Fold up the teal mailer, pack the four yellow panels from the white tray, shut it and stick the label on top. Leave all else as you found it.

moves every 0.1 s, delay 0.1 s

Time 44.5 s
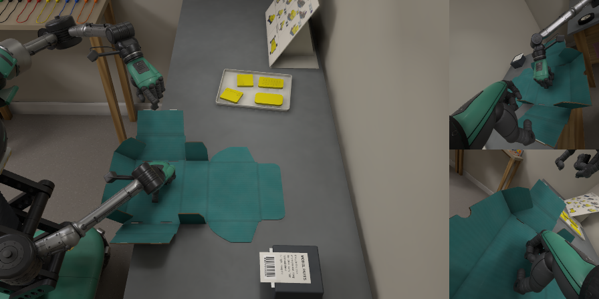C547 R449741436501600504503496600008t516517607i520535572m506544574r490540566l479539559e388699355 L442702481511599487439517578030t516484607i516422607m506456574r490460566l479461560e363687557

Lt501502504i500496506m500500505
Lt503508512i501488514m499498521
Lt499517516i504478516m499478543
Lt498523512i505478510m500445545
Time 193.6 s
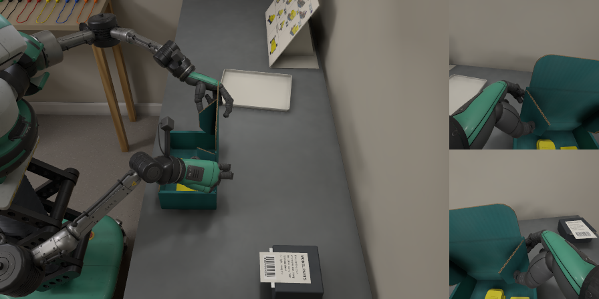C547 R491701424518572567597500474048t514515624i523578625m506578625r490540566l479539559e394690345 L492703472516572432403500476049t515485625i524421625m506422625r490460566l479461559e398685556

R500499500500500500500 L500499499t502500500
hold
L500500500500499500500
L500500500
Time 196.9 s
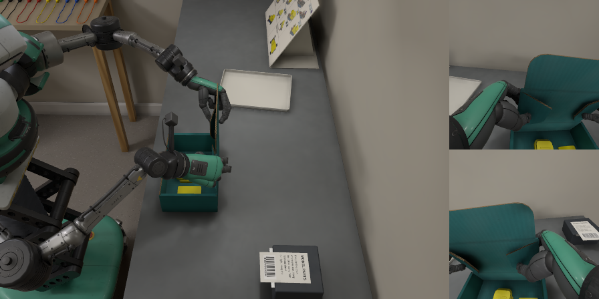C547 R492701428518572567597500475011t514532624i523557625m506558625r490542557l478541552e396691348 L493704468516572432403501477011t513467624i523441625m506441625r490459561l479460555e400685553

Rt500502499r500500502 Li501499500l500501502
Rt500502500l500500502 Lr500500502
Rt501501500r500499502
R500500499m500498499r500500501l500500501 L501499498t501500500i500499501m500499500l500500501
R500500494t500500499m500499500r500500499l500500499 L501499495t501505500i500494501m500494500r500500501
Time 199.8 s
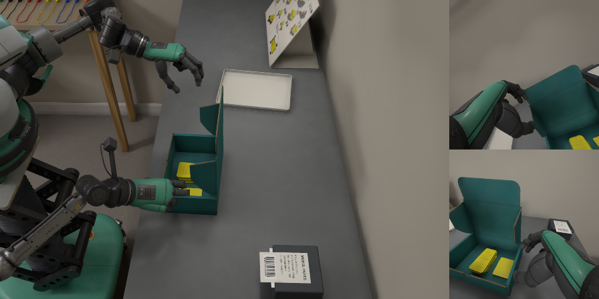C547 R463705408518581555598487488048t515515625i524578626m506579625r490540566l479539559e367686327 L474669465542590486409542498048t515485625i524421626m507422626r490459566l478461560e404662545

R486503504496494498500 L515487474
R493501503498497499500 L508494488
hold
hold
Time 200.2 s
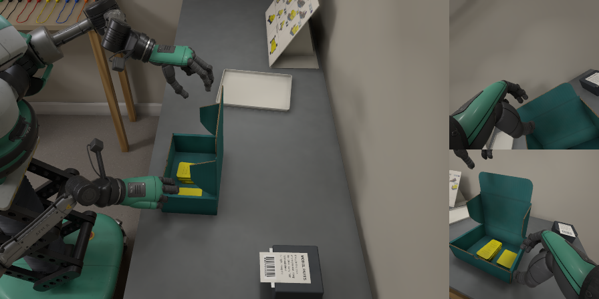C547 R456707410516585550598482499048t515515625i524578626m506579625r490540566l479539559e364685326 L481662451543589490410544501048t515485625i524421626m507422626r490459566l478461560e410657532

hold
hold
hold
R500500499
hold
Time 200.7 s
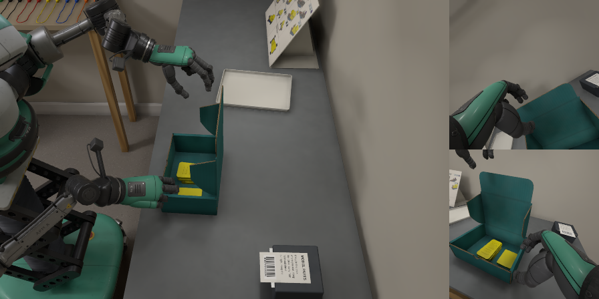C547 R456707410516585550598482499048t515515625i524578626m506579625r490540566l479539559e364685326 L481662451544589489410544501048t515485625i524421626m507422626r490459566l478461560e410658533

hold
R500501501t500501500i500498500m500499500 L506500498500501500500t500499500i500502500m500502500
R500502502500501500500t500505500i500494500m500495500 L514501496500502500500t500495500i500506500m500506500
R500503504500502500500 L520502495500503500500
R500504505500502500500t500505500i500494500m500495500 L523504494500503500500t500495500i500506500m500506500
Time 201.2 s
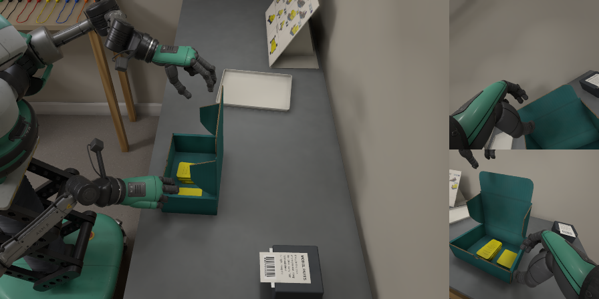C547 R456708410516585550598482499045t515516625i524576626m506577625r490540566l479539559e364685326 L484662450544589488410544502045t515484625i524423626m507424626r490459566l478461560e410658532

R499504505500502500500t500504500i500494500m500495500 L523506495500503500500t500496500i500506500m500506500
R499504504t500504500i500494500m500495500 L520510495t500496500i500506500m500506500
R499504504500502500500t499504500i500494500m500495500 L513516497500502499500t500495500i500506500m500506500e502504498
R500504504t499505500i500494500m500495500 L505521498t500495500i500507500m500506500e501507503
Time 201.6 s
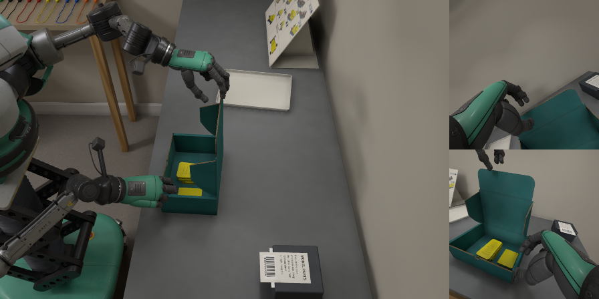C547 R456710412517585550598482496033t516522625i524568626m506570625r490540566l479539559e366686327 L493665448543590487410544506032t515478625i524431626m507431626r490459566l478461560e412660528

R500504504500502500500t500505500i500494500m500495500 L501519500t500495500i500507500m500506500
R500505503t500505500i500493500m500495500 L500515500t500495500i500507500m500506500
R499506502t500505500i500493500m500495500 L500508501t500495500i500507500m500506500
R499505501t500505500i500493500m500495500 Lt500495500i500507500m500506500
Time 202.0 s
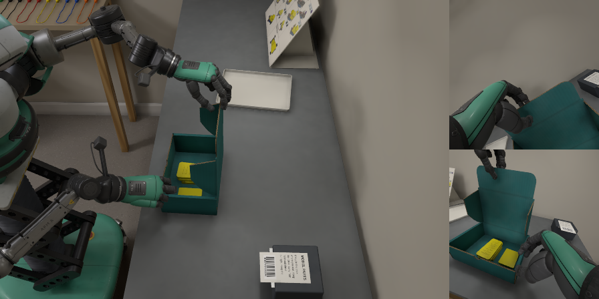C547 R456711413518585549598482494021t515527625i524561626m506564625r490540566l479539559e367687327 L494672447543589486411544507019t515472625i524439626m507439626r490459566l478461560e412663529

R499504500t500505500i500493500m500495500 Lt500494499i499507499m500506499
R500504500t500506500i500494499m500495500 Lt500494499i499507499m500507499
R500509500t500506500m500495500 Lt500495500
R500513500t500506500m500495500 Lt500496500i500501500
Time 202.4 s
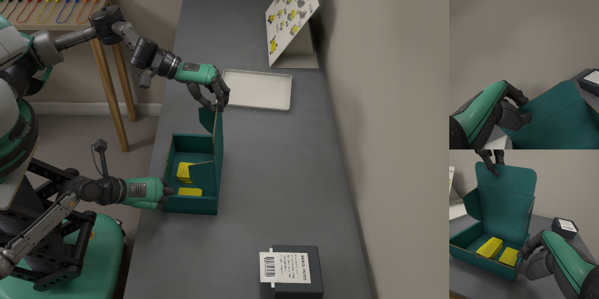C547 R456714413518585549598482494007t515533625i524553626m506558625r490540566l479539559e367687327 L494673448543589486411544507004t515466624i524447626m507446625r490459566l478461560e412664529

R499515500t500506500m500495500 Lt500495499i499503499m499502499
R499513500t500506500m500495500 Lt501485494i498508496m499506496r500500497l501500498
R499511500t500505499i499498500m500498499 Lt503476489i496514494m499511493
R500510500t500512495i498494498m500494497r500500498l500500499 Lt503474488i497514494m499511493r500500497l501499497
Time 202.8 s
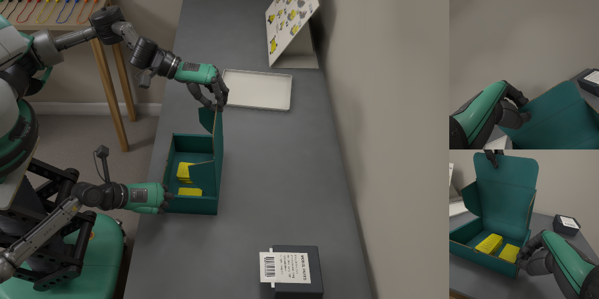C547 R456718414518585549598482494000t515540625i524551625m506553625r490540566l479539559e366689327 L494673448543589487411544507002t515465625i524448626m506449625r490459566l478461560e412664529

Rt501521490i496488495m499490494r500500497l500500497 Lt503474489i497514494m498512494r500500497l501500497
Rt501526487i496485493m499488493l501500497 Lr500500497
Rt501524488r500500497 Lr500500497l500500498
Rt501519490i495485494m500494497r500500497l501501498 Lt502473488i493512495r500500497l500500498
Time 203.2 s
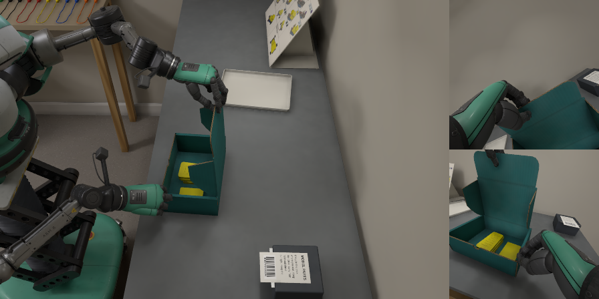C547 R455720413519585550598482494000t517547622i525552626m505546622r490540564l479539557e366689327 L494673448543589487411544507000t516463624i527451625m505451624r490460561l479461556e412664529

Rt500504497i495494498m501502501l500500498 L500499500500500500500
Rt500499500i497497499m501503502r500500497l500500498 Li494512494r500499497l500499498
R500504499499501501500t501501499i498494497r500500497l500500498
R500505499t501503499i497493496m500503502r500501498l500501498 L499500499500500496500
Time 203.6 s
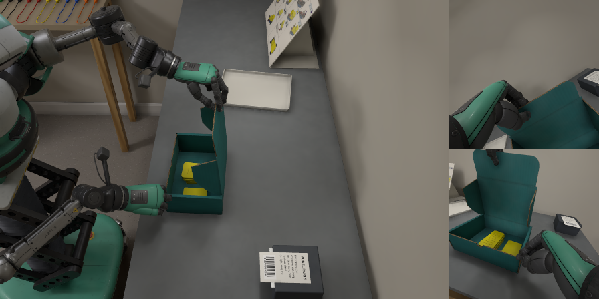C547 R456720414519585550598482494000t516556618i524548625m505541619r490540561l479540554e366689327 L494673448543589486410544507000t515463624i523450625m503451624r490459559l479460553e412664529

R500508499t501504499m500502502e501498500 L498501500499500489500i496513494r499499499l500499498
R500509499t501505498i496493497r499501499l500501499 L496503500499500484500
Rt502505498i497492497r499501499 L495503500498500482500
Rt500498501i498495499m500504503r500501497l500501498 L495505500498500482500i493514493r500499499
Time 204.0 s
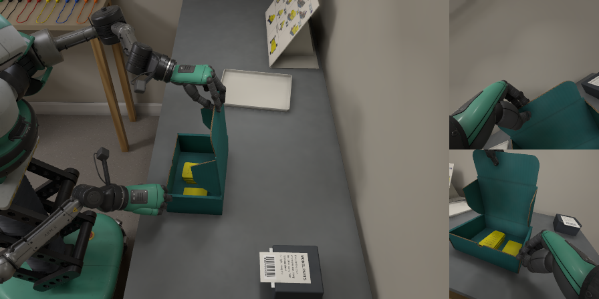C547 R456720414519585550598481493000t516557618i524548624m505541619r490541559l479541553e366689327 L494673448551585486415552506000t515463624i526450625m503451624r490458557l478459552e412666532

Rt499490503i500499500m501509504 L496505500498500482500e497511511
Rt499488503i500501500m500510504r500501499 L496506500499500482500
Rt498489503r500500501l500500502 L496507500499500482500
Ri500499500m500509505r500500503l501499503 L495510501499500482500
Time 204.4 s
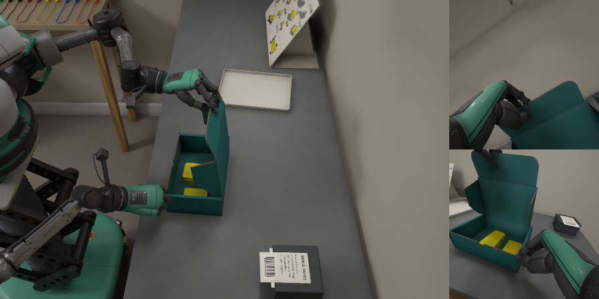C547 R456721414520585550598481493000t516555618i525550625m505542619r490542556l478542551e366688327 L491674448573567484433574505000t516464624i527451625m504451624r490457556l478459551e411671537

Ri500499500 L493514501499500482500i492515493
Rt497489503i501500500m500509506r500500502l501499502 L493517501499500482500
R501508500m499509506 L495521501498500482500e499521502
Rm499510506r500500501 L498525502498500482500t502475489m501513492e500521498
